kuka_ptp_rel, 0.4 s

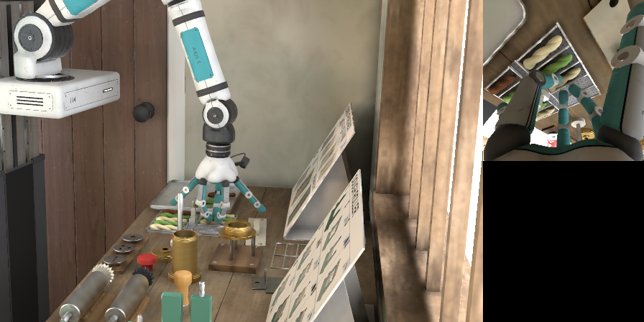R joints 0 48 111 -1 22 81, 521 -2 851, -3 -1 -100, 18 -98 0, 19, tips 0 -17 146, 112 -36 130, 10 14 147, -10 14 146, -110 -36 132. Torso joints 794. Base. Camera 1112 -1691 1423, -29 93 -24, 95 30 2

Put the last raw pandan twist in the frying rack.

PTP_REL {A1 -1.07, A2 -4.19, A3 2.25, A4 1.14, A5 1.77, A6 -1.49}
GRIP(21.5)
SET_thumb({thumb_x 0.0, thumb_y -1.6, thumb_z -0.5})
SET_index({index_x 2.1, index_y -0.5, index_z -2.3})
SET_middle({middle_x 0.9, middle_y 2.0, middle_z 0.0})
SET_ring({ring_x -0.8, ring_y 2.0, ring_z 0.0})
SET_little({little_x -0.2, little_y -0.5, little_z -0.4})
